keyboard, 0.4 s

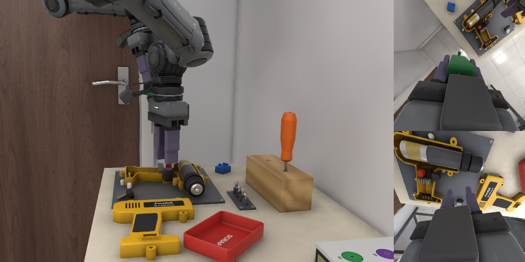R -61 211 785, 0 100 0, 53 0 -85, 31. L -118 57 1046, 24 95 -21, -64 -1 -77, 46. Base. Camera 297, 0 19 98, 100 -2 0

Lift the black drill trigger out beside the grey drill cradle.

R> d6 f20 w61 e19 L> x9
